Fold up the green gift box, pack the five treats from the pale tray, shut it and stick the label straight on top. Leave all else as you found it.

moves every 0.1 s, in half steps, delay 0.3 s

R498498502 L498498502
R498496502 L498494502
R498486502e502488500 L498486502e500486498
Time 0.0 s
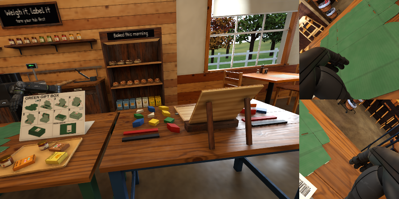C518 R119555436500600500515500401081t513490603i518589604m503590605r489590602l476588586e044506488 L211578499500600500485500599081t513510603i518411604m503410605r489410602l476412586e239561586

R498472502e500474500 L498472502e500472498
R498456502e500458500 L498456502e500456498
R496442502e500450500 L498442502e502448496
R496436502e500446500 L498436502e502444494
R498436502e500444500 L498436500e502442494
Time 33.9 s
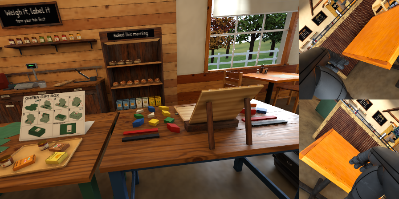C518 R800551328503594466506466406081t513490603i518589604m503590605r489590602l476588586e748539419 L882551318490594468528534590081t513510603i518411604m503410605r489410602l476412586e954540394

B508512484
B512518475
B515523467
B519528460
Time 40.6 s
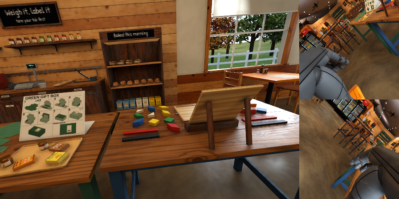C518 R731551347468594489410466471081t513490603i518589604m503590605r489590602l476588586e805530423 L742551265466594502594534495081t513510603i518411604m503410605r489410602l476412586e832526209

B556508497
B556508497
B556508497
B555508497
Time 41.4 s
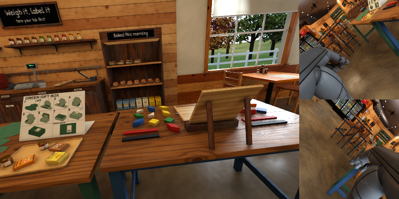C518 R688551338468594490410466473081t513490603i518589604m503590605r489590602l476588586e763530413 L698551256466594502594534494081t513510603i518411604m503410605r489410602l476412586e787526198

B529504498
B521503499
B513502500
B506501500
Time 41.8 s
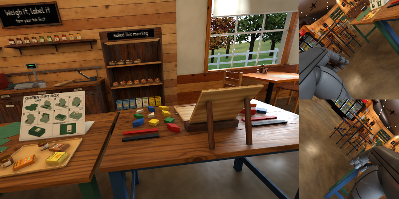C518 R670552334468594490410466473081t513490603i518589604m503590605r489590602l476588586e746530409 L679552252466594503594534493081t513510603i518411604m503410605r489410602l476412586e768526194

B506500500
B513499500
B522499500
B530499500
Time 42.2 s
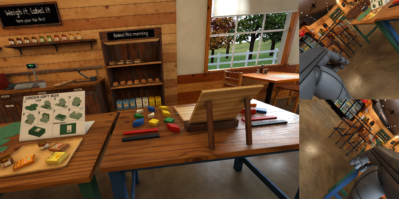C518 R664552333468594490410466474081t513490603i518589604m503590605r489590602l476588586e740530407 L673551251466594503594534493081t513510603i518411604m503410605r489410602l476412586e762525192

B537500500
B544500500
B549499500
B553499500
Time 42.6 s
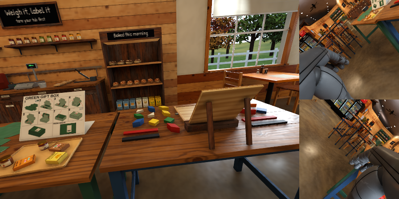C518 R656551332468594490410466474081t513490603i518589604m503590605r489590602l476588586e731530406 L665551250466594503594534493081t513510603i518411604m503410605r489410602l476412586e753526192

B555499500
B556499500
B556499500
B555499500
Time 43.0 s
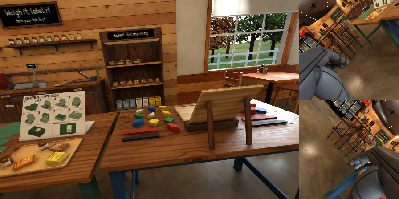C518 R636551330468594490410466474081t513490603i518589604m503590605r489590602l476588586e711530405 L645551248466594503594534493081t513510603i518411604m503410605r489410602l476412586e733526190

B552499500
B547499500
B542499500
B535499501
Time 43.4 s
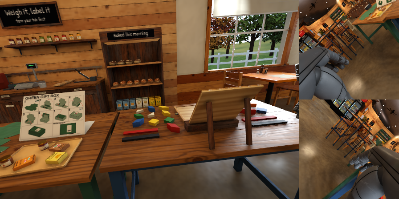C518 R612552328468594490410466474081t513490603i518589604m503590605r489590602l476588586e688530403 L621551246466594503594534493081t513510603i518411604m503410605r489410602l476412586e710526188

B528500501
B520500500
B511500500
hold
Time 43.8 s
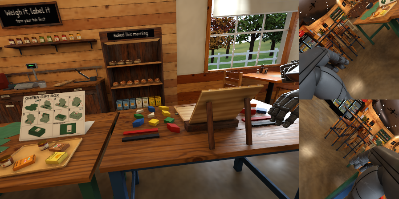C518 R594552327468594490410466474081t513490603i518589604m503590605r489590602l476588586e670530401 L603551245466594503594534493081t513510603i518411604m503410605r489410602l476412586e692526186

B501500500
hold
B502500500
B504500500
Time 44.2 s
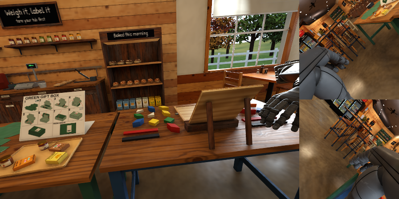C518 R588552326468594490410466473081t513490603i518589604m503590605r489590602l476588586e664530401 L597551244466594503594534493081t513510603i518411604m503410605r489410602l476412586e687525186

B505500500
B506500500
B506500500
B507500500
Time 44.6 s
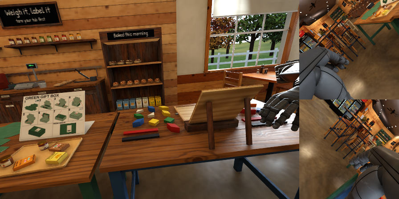C518 R588551326468594490410466474081t513490603i518589604m503590605r489590602l476588586e663530400 L597551244466594503594534493081t513510603i518411604m503410605r489410602l476412586e685526186

B508500500
B509499500
B509499500
B509500500
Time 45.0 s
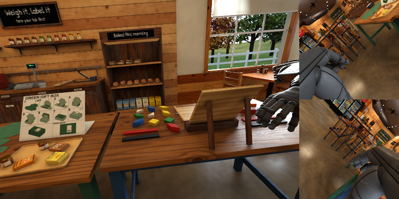C518 R585551326468594490410466474081t513490603i518589604m503590605r489590602l476588586e661530400 L594551244466594503594534493081t513510603i518411604m503410605r489410602l476412586e683526185

B510500500
B510500500
B511500500
B511500500
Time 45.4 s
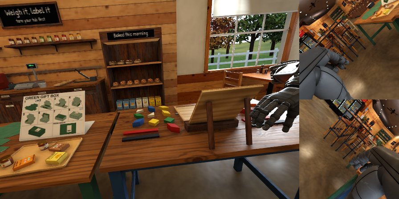C518 R581552326468594490410466474081t513490603i518589604m503590605r489590602l476588586e657530400 L590551244466594503594534493081t513510603i518411604m503410605r489410602l476412586e679526185

B511500500
B511500500
B511500500
B511499500
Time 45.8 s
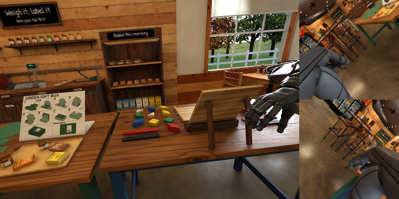C518 R577551325468594490410466474081t513490603i518589604m503590605r489590602l476588586e652530399 L586551243466594503594534493081t513510603i518411604m503410605r489410602l476412586e674526185

B511499500
B510500500
B510500500
B510500500
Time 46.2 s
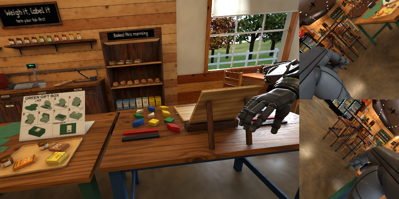C518 R572551325468594490410466474081t513490603i518589604m503590605r489590602l476588586e648530399 L581551243466594503594534493081t513510603i518411604m503410605r489410602l476412586e670526184

B509500500
B508500500
B508500500
B507500500
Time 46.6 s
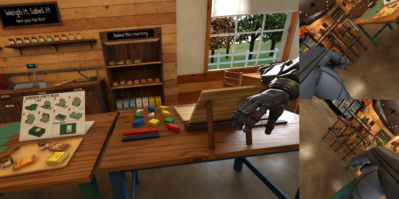C518 R568551324468594490410466474081t513490603i518589604m503590605r489590602l476588586e643530399 L577551242466594503594534493081t513510603i518411604m503410605r489410602l476412586e666526184

B506500500
B506500500
B505500500
B504500500
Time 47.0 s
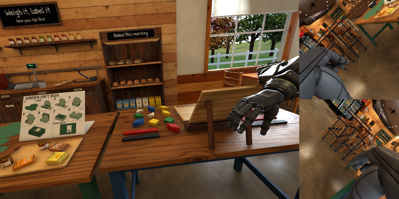C518 R565551324468594490410466474081t513490603i518589604m503590605r489590602l476588586e640530398 L573551242466594503594534493081t513510603i518411604m503410605r489410602l476412586e662526184

hold
B502500500
hold
hold
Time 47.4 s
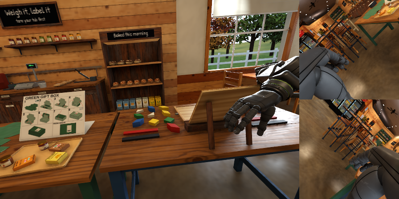C518 R562551324468594490410466474081t513490603i518589604m503590605r489590602l476588586e638530398 L571551242466594503594534493081t513510603i518411604m503410605r489410602l476412586e660526183

hold
hold
hold
hold
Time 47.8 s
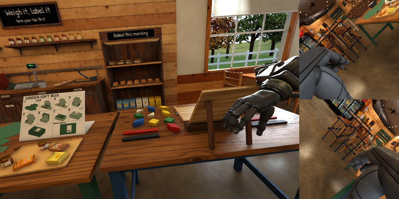C518 R562551324468594490410466474081t513490603i518589604m503590605r489590602l476588586e638530398 L571551242466594503594534493081t513510603i518411604m503410605r489410602l476412586e660526183

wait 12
L516498499500520500500
L528498499500540498500
L540496498498556498500
L542494500500560498500
L544494500500562500500
L542494498500562498500
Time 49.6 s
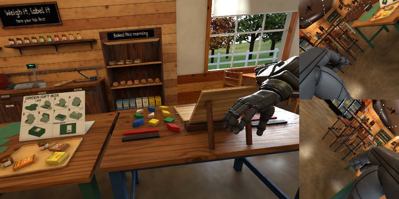C518 R562551324468594490410466474081t513490603i518589604m503590605r489590602l476588586e638530398 L573551242467594505593534485081t513510603i518411604m503410605r489410602l476412586e662525182

L542494498500562500500
L540494498500562498500
L540494500500562498500
L540492500500564498500
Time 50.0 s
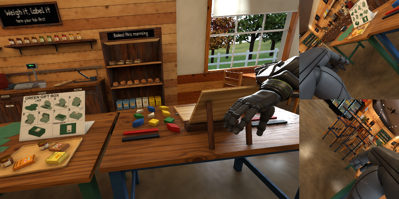C518 R562551324468594490410466473081t513490603i518589604m503590605r489590602l476588586e638530398 L580551242472595515582532453081t513510603i518411604m503410605r489410602l476412586e669521177

L542494502502564498500
L540494502502562500500
L530494502502544500500
hold
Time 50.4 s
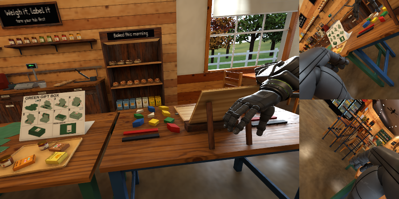C518 R562551324468594490410466474081t513490603i518589604m503590605r489590602l476588586e638530398 L586550242480595523562531427081t513510603i518411604m503410605r489410602l476412586e672520175

hold
hold
hold
B499500500
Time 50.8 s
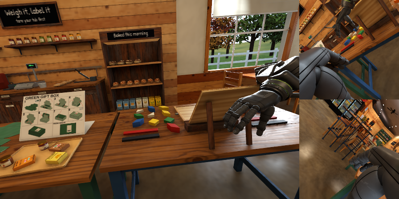C518 R562551324468594490410466474081t513490603i518589604m503590605r489590602l476588586e638530398 L592550242487595528540531414081t513510603i518411604m503410605r489410602l476412586e671522176

B490501500
B476504500
B463506500
B460506500
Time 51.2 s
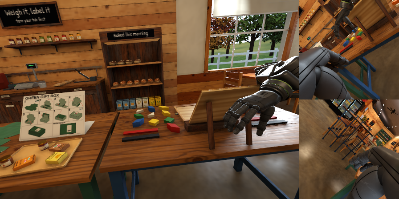C518 R562551324468594490410466474081t513490603i518589604m503590605r489590602l476588586e638530398 L592550242487595528539531413081t513510603i518411604m503410605r489410602l476412586e671522176

B468504500
B483502500
hold
hold
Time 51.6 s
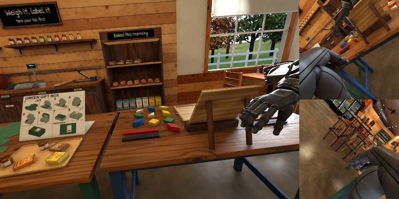C518 R576551323467594490410466473081t513490603i518589604m503590605r489590602l476588586e651530398 L606549241487595528539531413081t513510603i518411604m503410605r489410602l476412586e684522175

hold
hold
hold
hold
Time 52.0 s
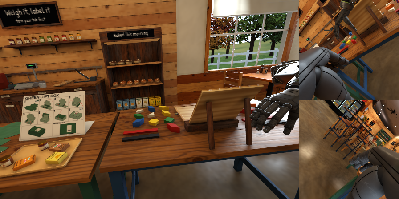C518 R579552323468594490410466474081t513490603i518589604m503590605r489590602l476588586e655530397 L609550241488595528539531413081t513510603i518411604m503410605r489410602l476412586e688522176

hold
hold
hold
hold
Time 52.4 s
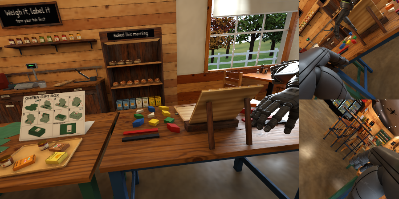C518 R580551323467594490410466474081t513490603i518589604m503590605r489590602l476588586e655530397 L610549241487595528539531413081t513510603i518411604m503410605r489410602l476412586e688522175

hold
hold
R494486464 L490500495500480500500
R488474429 L477502487500460502500
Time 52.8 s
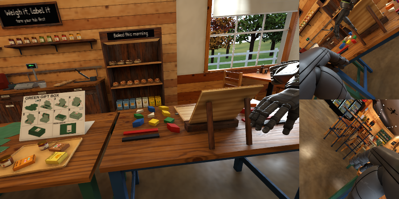C518 R579551323468594490410466474081t513490603i518589604m503590605r489590602l476588586e655530397 L609550241487595528539531413081t513510603i518411604m503410605r489410602l476412586e688522175

R485464399 L469502482500444502500
R484460391 L467502478502438502500
R478460393 L467502480502438502500
R471460399500498502500e447480403 L467502484502438502500
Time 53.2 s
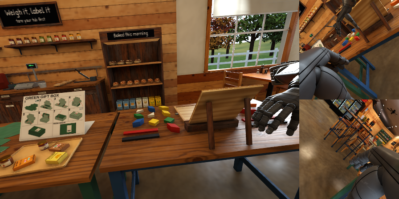C518 R579550319468594490410466474081t513490603i518589604m503590605r489590602l476588586e652530394 L608550241485595527547531417081t513510603i518411604m503410605r489410602l476412586e689521175

R457464408500496502500e453474404 L467500486500438504500
R445466415500494502500 L465500486500438504500
R436468423500494502500 L465500484500438504500
R430470428500494502500 L463500484500438504500
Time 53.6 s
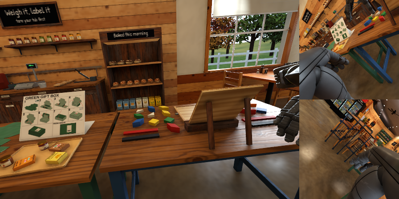C518 R575544301468594490410467473081t513490603i518589604m503590605r489590602l476588586e642529378 L601551237476595521572531439081t513510603i518411604m503410605r490410602l476412586e691519174

R426470430500494502500 L463500482500436504500
R428470434498494502500 L465500484500438504500
R450478455 L475498489500456504500
R475486477498498504500 L488498495
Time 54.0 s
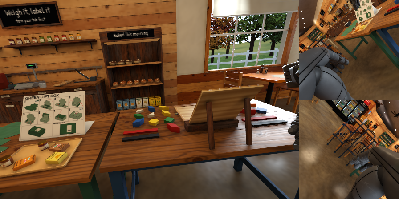C518 R565539287469594490410467470081t513490603i518589604m503590605r489590602l476588586e636524362 L595551233469595511589533467081t513510603i518411604m503410605r490410602l476412586e689520175

L498498500500490502500
hold
hold
hold
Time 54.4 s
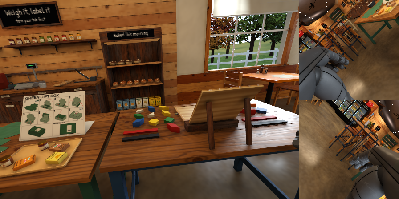C518 R555535277469594488411467468081t513490603i518589604m503590605r489590602l476588586e634519349 L590551231466594503594534493081t513510603i518411604m503410605r490410602l476412586e684523178

R502500502
R502500502
R502500504 L502498502
hold
hold
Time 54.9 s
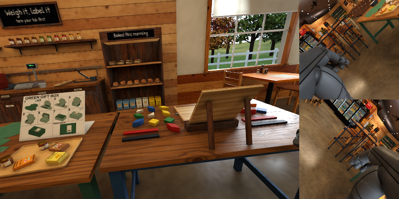C518 R555535277468594488412466468081t513490603i518589604m503590605r489590602l476588586e634519349 L590551231466594503594534494081t513510603i518411604m503410605r490410602l476412586e684524178

B502500500
B508500500
B516500500
B524500500
B532500500
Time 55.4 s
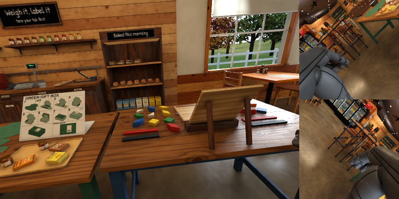C518 R555535277468594488412466468081t513490603i518589604m503590605r489590602l476588586e634519349 L590551231466594503594535494081t513510603i518411604m503410605r490410602l476412586e684524178

B540501499
B545501499
B549500500
R502498502 B553500500
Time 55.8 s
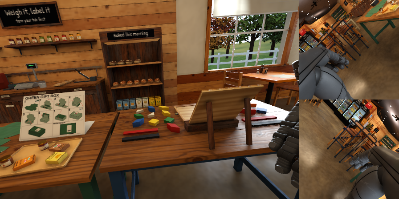C518 R545535276468594488412466468081t513490603i518589604m503590605r489590602l476588586e625519348 L581551230466594503594535494081t513510603i518411604m503410605r490410602l476412586e674524177

B555501499
B555501499
B553500500
B550500500
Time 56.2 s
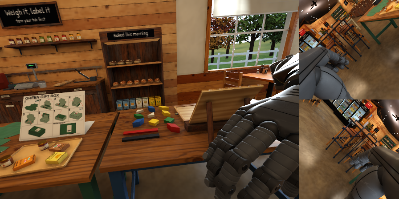C518 R525535274468594488412466468081t513490603i518589604m503590605r489590602l476588586e604519346 L560551227466594503594535494081t513510603i518411604m503410605r490410602l476412586e654524175

B547501500
B542501499
B535500499
B527500500
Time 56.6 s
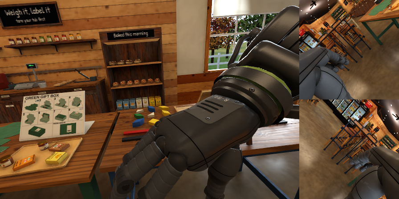C518 R502535272468594488412466468081t513490603i518589604m503590605r489590602l476588586e582519344 L537552225466594503594534494081t513510603i518411604m503410605r490410602l476412586e631524172

B520500500
B511500500
B504500500
B503501500
